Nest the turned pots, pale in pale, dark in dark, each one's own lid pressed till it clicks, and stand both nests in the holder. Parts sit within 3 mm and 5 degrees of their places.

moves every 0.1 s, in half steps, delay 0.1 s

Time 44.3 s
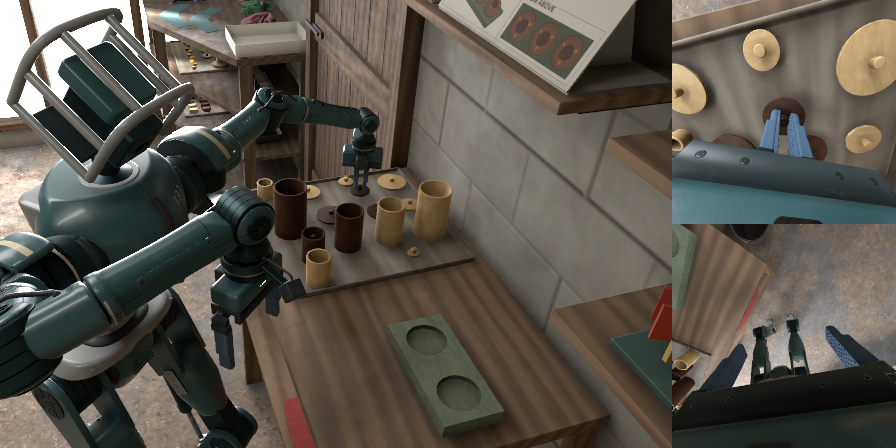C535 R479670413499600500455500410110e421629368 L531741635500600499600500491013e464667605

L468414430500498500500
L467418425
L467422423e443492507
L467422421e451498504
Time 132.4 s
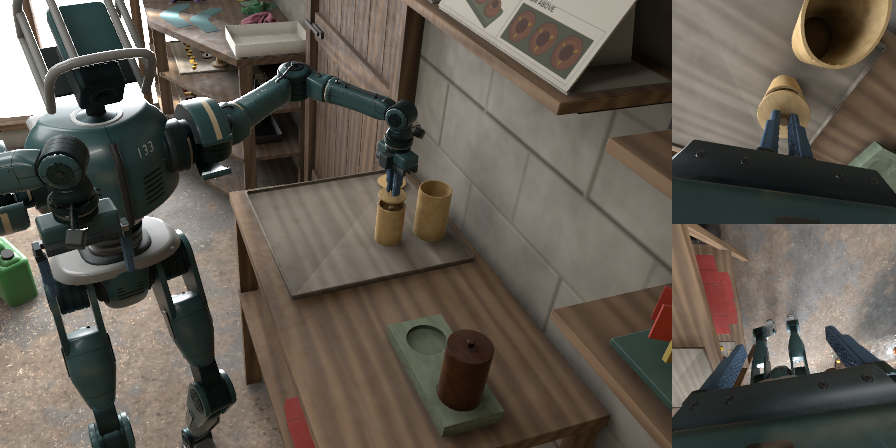C535 R412670442499600501416500446110e339629433 L549717589500600500555500416013e484659626

hold
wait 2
L500510500
L500522500
L500526500
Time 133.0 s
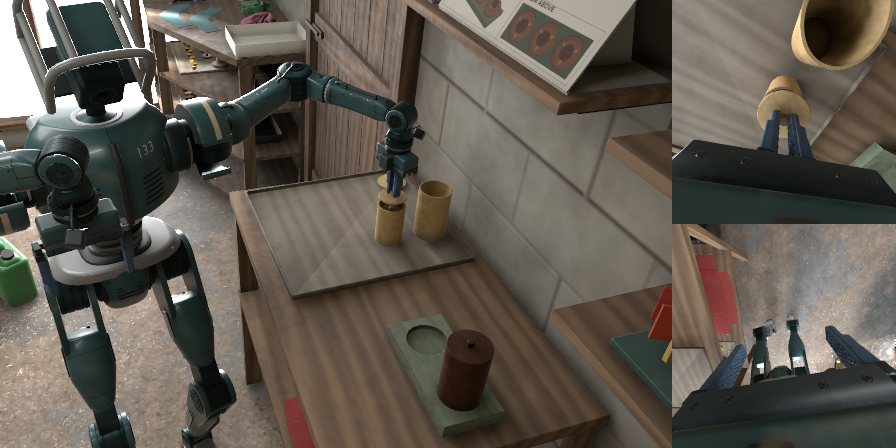C535 R412670442499600501416500446110e339629433 L549719589500600500555500416013e484659626

L500526500
L500522498
L500520498
L500518500
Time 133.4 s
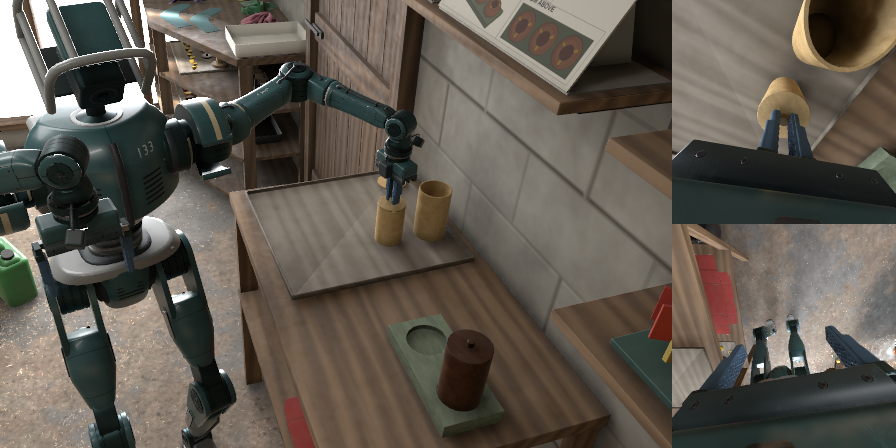C535 R412670442499600501416500446110e339629433 L549723589500600500555500416013e484659626

L500522500
hold
hold
hold
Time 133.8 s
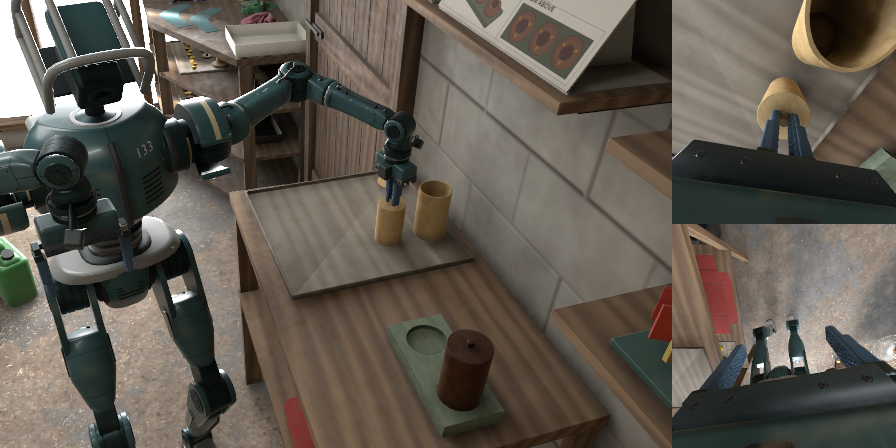C535 R412670441500600501416500446110e339629433 L549724589501600500555499416013e484659626

L500506500
L502494500502500502500
L502468500
L504438500e500502500
L508412503
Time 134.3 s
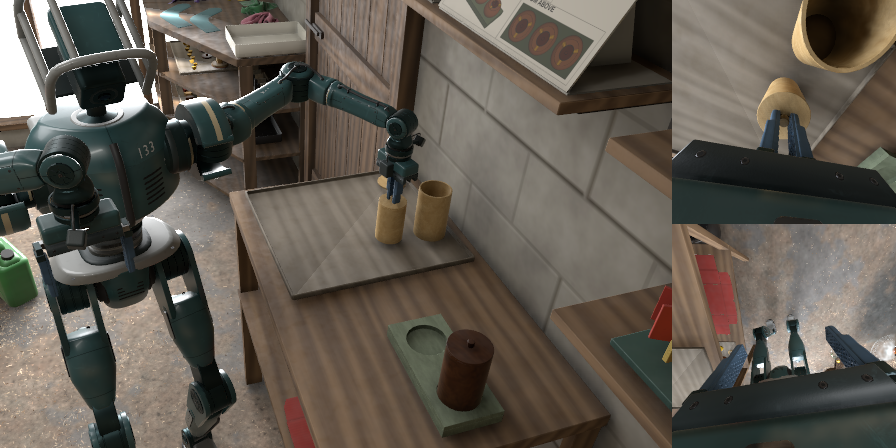C535 R413670442499600501416500446110e340629433 L550718589500600500555501416013e485659626

L516398504
L520392504
L521392507
L523398509e521470478
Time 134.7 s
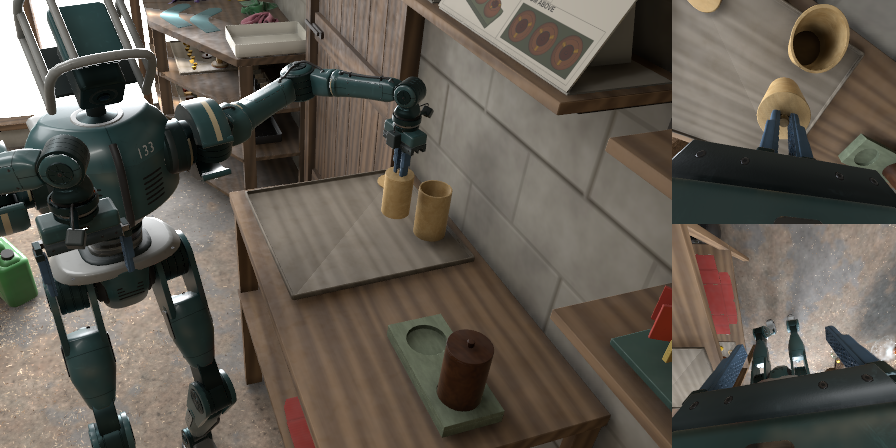C535 R413670442499600501416500446110e340629433 L553696590500600500555500416013e488658623

L529410510e523456473
L547434514e531460463
L563458516500500498500e542478455
L559480515e542496457
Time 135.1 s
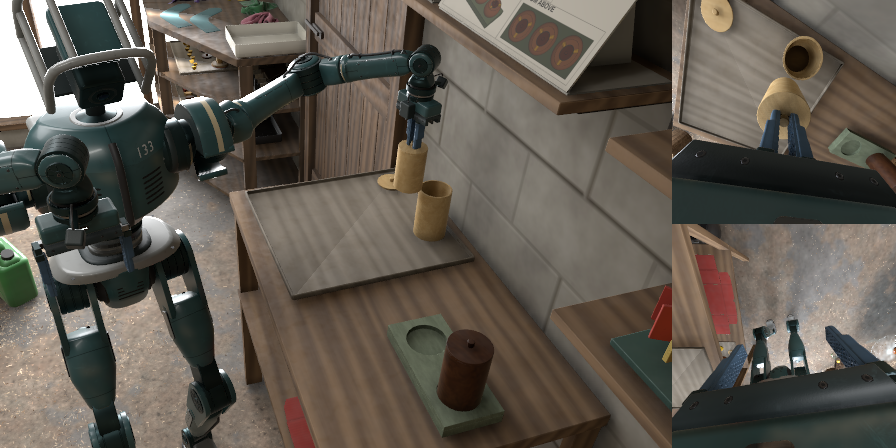C535 R412670442499600501416500446110e339629433 L562682593499600500555500416013e495651616

L547492514e532506466
L539494513
L537492511
L535496508
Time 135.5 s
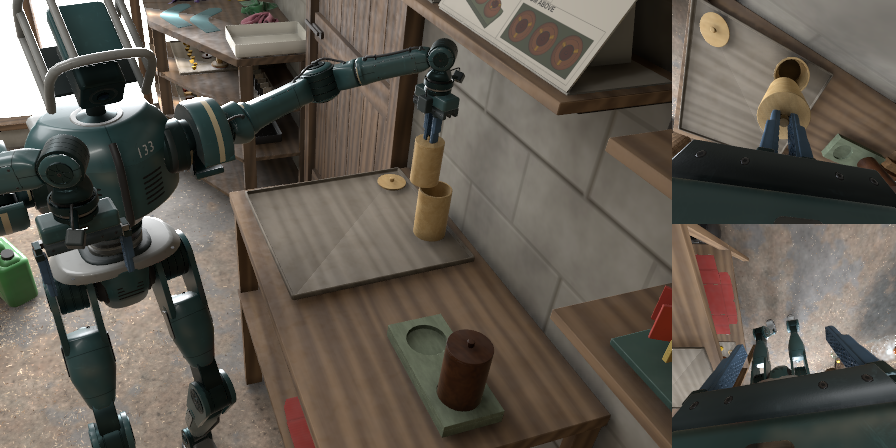C535 R412669442499600500416500446110e339628433 L571681595500600500555500416013e502653608

L531504510
L531508510
L527506507
L518506502
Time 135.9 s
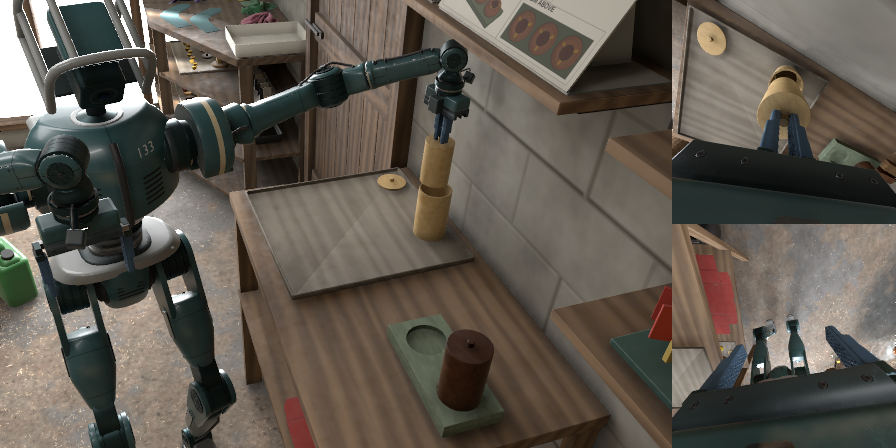C535 R413670442499600500416500446110e339629433 L577682597500600500555500417013e506650601

L510504499
hold
L500498502
hold
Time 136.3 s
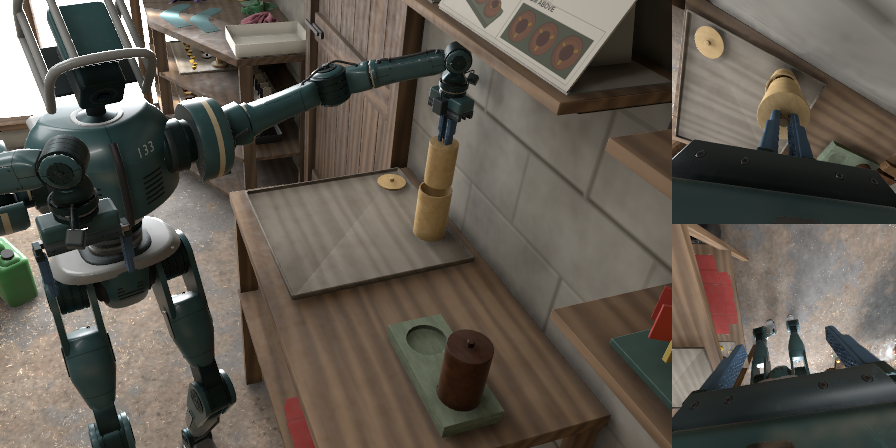C535 R413670442499600501416500446110e339629433 L579683597500600500555500417013e506649600

hold
hold
L498510502
L496522503e494516515
